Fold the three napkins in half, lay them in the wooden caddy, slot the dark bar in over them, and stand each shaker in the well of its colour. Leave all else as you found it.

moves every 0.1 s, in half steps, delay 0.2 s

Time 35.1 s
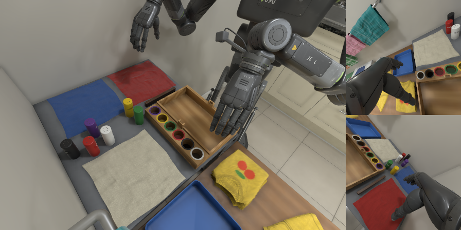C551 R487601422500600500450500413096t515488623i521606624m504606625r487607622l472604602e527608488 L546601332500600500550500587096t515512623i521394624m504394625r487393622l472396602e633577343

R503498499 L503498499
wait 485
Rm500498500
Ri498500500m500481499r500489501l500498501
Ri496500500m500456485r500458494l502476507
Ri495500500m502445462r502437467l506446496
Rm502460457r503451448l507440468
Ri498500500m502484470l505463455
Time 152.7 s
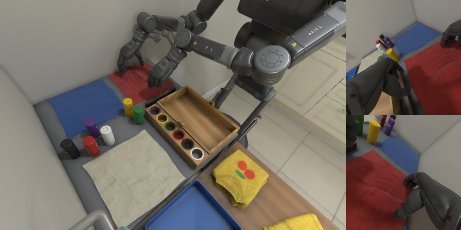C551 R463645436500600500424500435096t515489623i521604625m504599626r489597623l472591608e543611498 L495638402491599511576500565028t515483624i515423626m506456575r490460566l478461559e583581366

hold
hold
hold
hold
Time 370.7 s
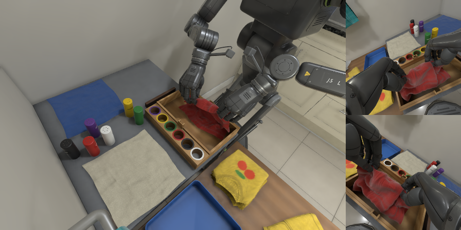C551 R534629373519597484440499420000t515548621i522557625m504557624r487553622l472555609e540607475 L556620353487595527577493564000t515453621i517441626m504446624r488449622l472447609e647560313

R489462514497506498500 L487468499498504499500
R490460512496506500500 L488466497498504499500
R492458512497506501500 L488464497498504499500e486480496
R492454509498506503500 L488462497498504499500
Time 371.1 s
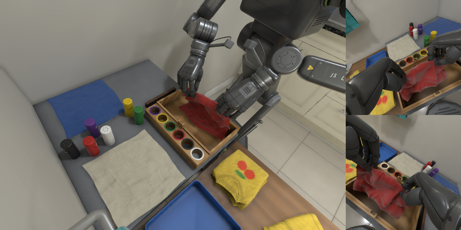C551 R533622375520596481437498422000t515548621i522557625m504557624r487553622l472555609e538606477 L554615353488596526578493562000t515453621i517441626m504446624r488449622l472447609e645558312

R490450505498506503500 L488460497498504499500
R489450502498506503500e473480487 L486462496498504499500
R487450499498508503500e460470489 L484462495498504499500
R485454498498508503500e464472486 L484466495
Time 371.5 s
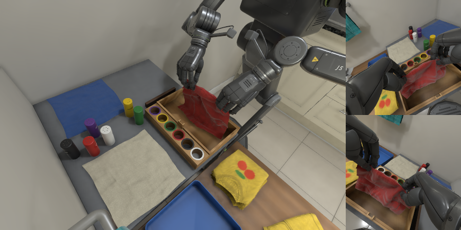C551 R531613376518596478434495425000t515548621i522557625m504557624r487553622l472555609e537605476 L552607352490596525580493559000t515453621i517441626m504446624r488449622l472447609e643554311

R483456496498506503500 L485468493500502500500
R486462496 L485474490
R485466493499502502500 L483474489
R482470491e477474488 L482478491
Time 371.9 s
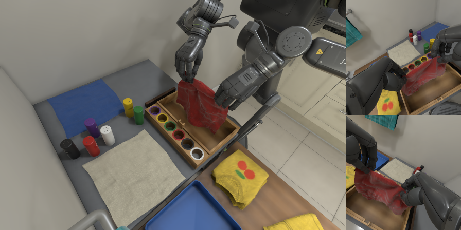C551 R527604375514596476431493428000t515548621i522557625m504557624r487553622l472555609e530600473 L548601350490596525581493558000t515453621i517441626m504446624r488449622l472447609e641552310

R479476492e465466495 L482482491
R478480490e470470495 L481484488
R476484489 L481486488
R480486487 L483488489
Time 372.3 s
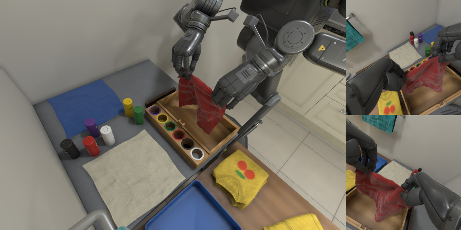C551 R524599373513596476430492429000t515548621i522557625m504557624r487553622l472555609e526595470 L545598347490596525581493558000t515453621i517441626m504446624r488449622l472447609e639551310

R481488488 L485490490
R485488490 L488492492
R485492493 L490492494
hold
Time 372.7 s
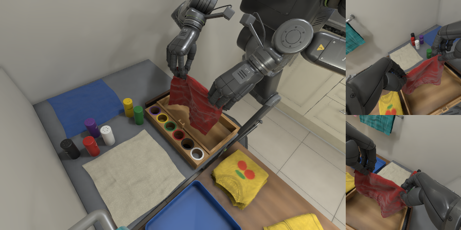C551 R520596370514596476430492429000t515548621i522557625m504557624r487553622l472555609e523592468 L541596345490596525581493558000t515453621i517441626m504446624r488449622l472447609e637550310

R496496502
hold
hold
R501498503
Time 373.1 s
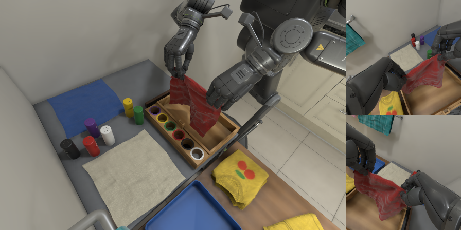C551 R518596369514596476430492429000t515548621i522557625m504557624r487553622l472555609e522591467 L540595344490596525581493558000t515453621i517441626m504446624r488449622l472447609e636550310

hold
hold
hold
hold
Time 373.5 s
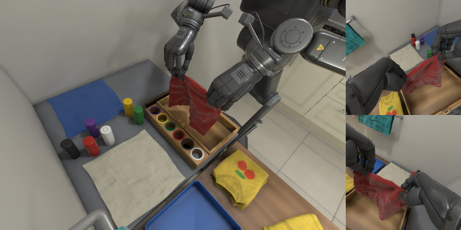C551 R518596369514596476430492429000t515548621i522557625m504557624r487553622l472555609e522591467 L540595344490596525581493558000t515453621i517441626m504446624r488449622l472447609e636550310

hold
hold
hold
hold
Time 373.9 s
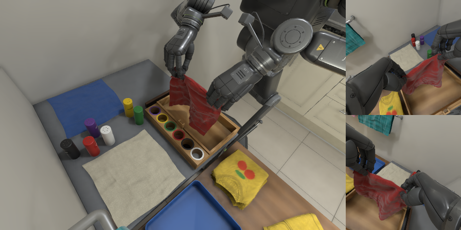C551 R518596369514596476430492429000t515548621i522557625m504557624r487553622l472555609e522591467 L540595344490596525581493558000t515453621i517441626m504446624r488449622l472447609e636550310

hold
hold
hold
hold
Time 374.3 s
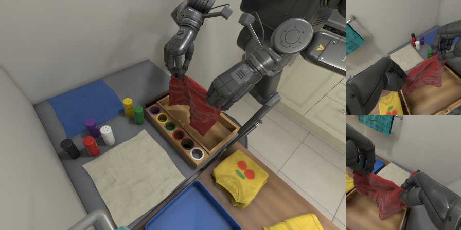C551 R518596369514596476430492429000t515548621i522557625m504557624r487553622l472555609e522591467 L540595344490596525581493558000t515453621i517441626m504446624r488449622l472447609e636550310

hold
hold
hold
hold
